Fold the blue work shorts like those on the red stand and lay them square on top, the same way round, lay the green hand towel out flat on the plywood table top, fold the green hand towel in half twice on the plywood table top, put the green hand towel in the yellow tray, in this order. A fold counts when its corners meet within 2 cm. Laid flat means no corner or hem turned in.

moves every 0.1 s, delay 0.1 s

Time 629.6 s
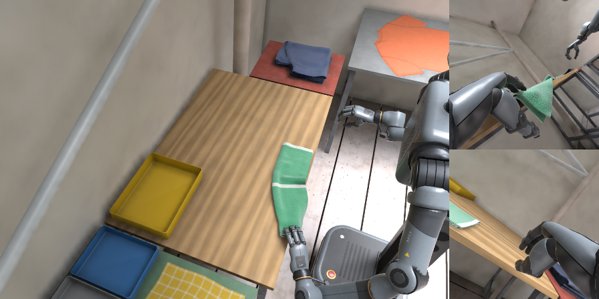C549 R639788544442577527431436532023t517527624i525567624m506567625r486567621e746738471 L567814409488550586507587451080t517502624i528406624m506404625r483404621e629749346

L498492498
L497490499r500499500
L495490499m500499500
L493492499m500497500
L493494500
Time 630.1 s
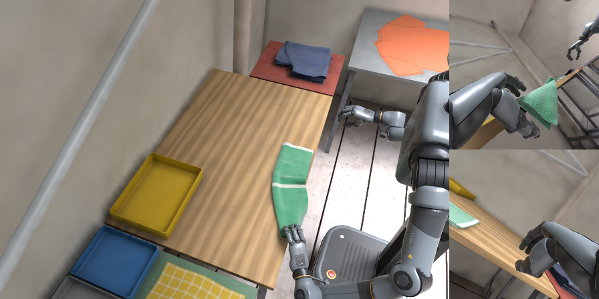C549 R639788544442577527431436532023t517527624i525567624m506567625r486567621e746738471 L566810408489550586507586450079t517502624i528405624m506408625r483404621e630747344

L494496500m500498500
L495497500
L497498500
hold
hold
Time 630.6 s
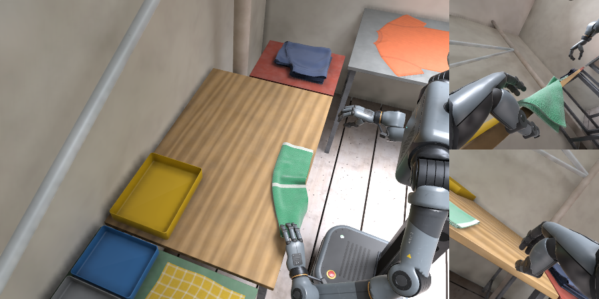C549 R639788544442577527431436532023t517527624i525567624m506567625r486567621e746738471 L563808408489550586507586450081t517502624i528405624m506405625r483404621e629747344

hold
hold
hold
hold
hold
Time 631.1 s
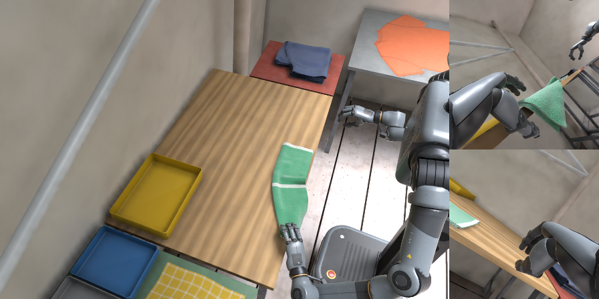C549 R639788544442577527431436532023t517527624i525567624m506567625r486567621e746738471 L563808408488550586507586450081t517502624i528405624m506405625r483404621e629747344

hold
hold
L499500502
L498500504
L498500507
L498500510
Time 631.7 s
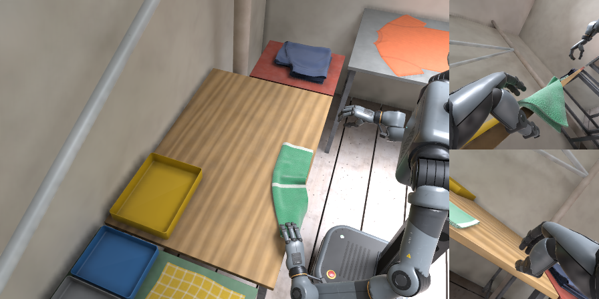C549 R639788544442577527431436532023t517527624i525567624m506567625r486567621e746738471 L563808409488550586507586450081t517502624i528405624m506405625r483404621e628747344

L500499512
L502499512
L504500512
L504500512501501500500
L505500512
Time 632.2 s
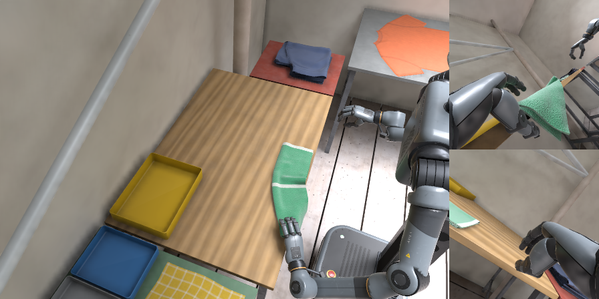C549 R639788544442577527431436532023t517527624i525567624m506567625r486567621e746738471 L563808415489550586507586450081t517502624i528405624m506405625r483404621e629748345

L505499511
L506497508500501500500
L506494505500502500500
L506492501499503500500
L506490499499503500500
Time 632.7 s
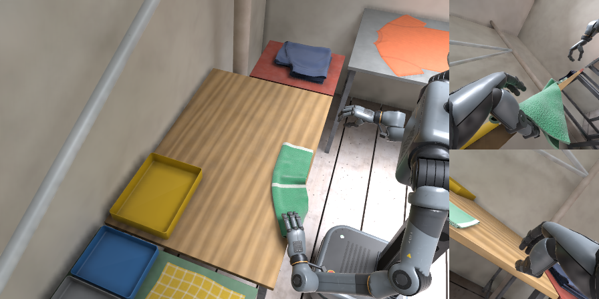C549 R639788544442577527431436532023t517527624i525567624m506567625r486567621e746738471 L566806420491550586506587451081t517502624i528405624m506405625r483404621e630748345

L505489497499503500500
L504488496499504500500
L504488496499504500500
L504488497500503500500
L504488497500503500500
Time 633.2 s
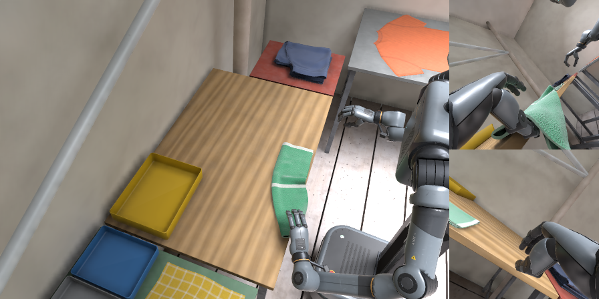C549 R639788544442577527431436532023t517527624i525567624m506567625r486567621e746738471 L569800418496552586502586448081t517502624i528405624m506405625r483404621e631744340

L504488497500504500500
L503489498500504500500
L502490498501504500500
L501492499501503500500
L500494500500502499500
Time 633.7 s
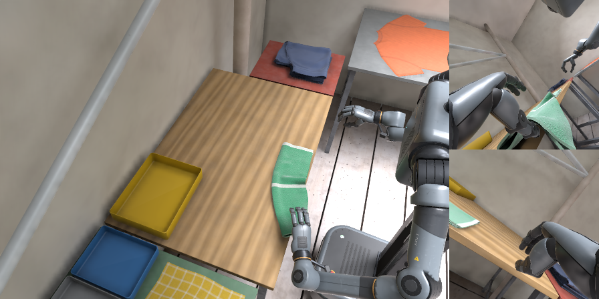C549 R639788544442577527431436532023t517527624i525567624m506567625r486567621e746738471 L571794417502551586499586449081t517502624i528405624m506405625r483404621e630740337

hold
L500499500
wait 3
L500500499500500501500t500498500i500505500m500503500r500503500
Lt500496500i499507500m500505500r500505500
L500501499m500505500
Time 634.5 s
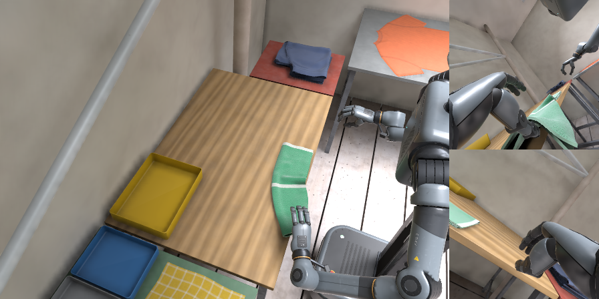C549 R639788544442577527431436532023t517527624i525567624m506567625r486567621e746738471 L571793416503551586498586449079t517502624i528406624m506405625r483405621e629739336

L500502499t500497500i499507500m500505500r500505500
L500502499t500497500i499506501m500505500r500505500
L500502498499501500500t500497500i499506500m500505500r500505500
L500502498t500497500i500505500m500505500r500505500
Lt499497500i500505500m500505500r500505500
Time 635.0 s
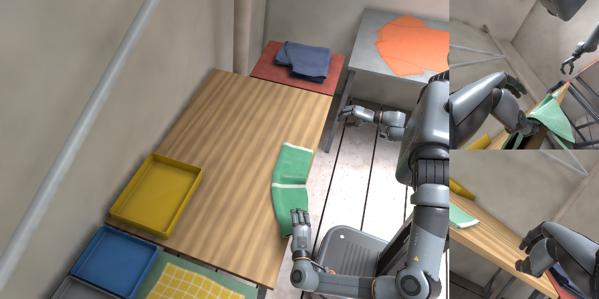C549 R639788544442577527431436532023t517527624i525567624m506567625r486567621e746738471 L571794416503552585498585448065t517496624i527417625m506414625r484413621e629739336

L500501499500501500500t499497500i500505500m500505500r500505500
L500502498t500497500i500505500m500505500r500505500
L500502498t500497500i500505500m500505500r500505500
L500502498t500496500i500505500m500505500r500505500
L500502498499501500500t500496500i500505500m500505500r500505500
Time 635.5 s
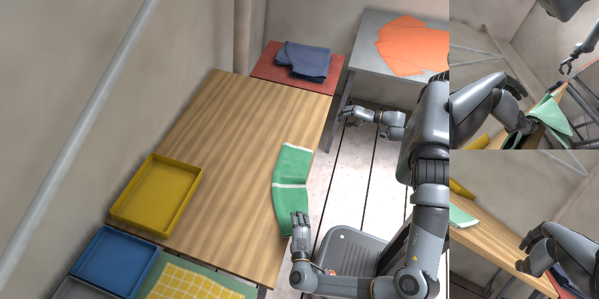C549 R638788544442577527431436532023t517527624i525567624m506567625r486567621e746738471 L571795415505552585497585448053t517492624i526425625m506421625r485421621e628739336

Lt500496500i500505500m500505500r500505500
L500501499t500495500i500505500m500505500r500505500
L500502498500501500500t500495500i500505500m500505500r500505500
L500502498t500494500i500505500m500505500r500505500
L499502498t500494500i500505500m500505500r500505500
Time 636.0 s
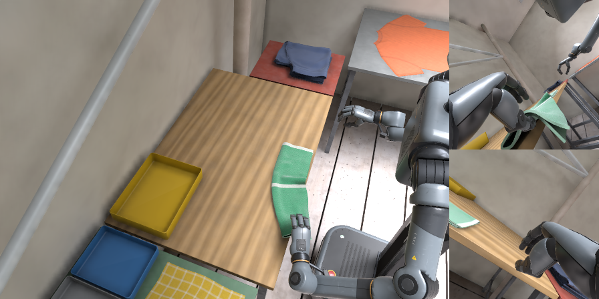C549 R639788544442577527431436532023t517527624i525567624m506567625r486567621e746738471 L571796414506553585496585447039t517486624i525432625m506429625r485428621e627739337

L500502499t500494500i500505500m500505500r500505500
L500502499499501500500t500494500i500505500m500505500r500505500
L500502498t500493500i500505500m500505500r500505500
L499502498t500493500i499505500m500505500r500505500
L500503498500501500500t500493500i499506500m500505500r500505500
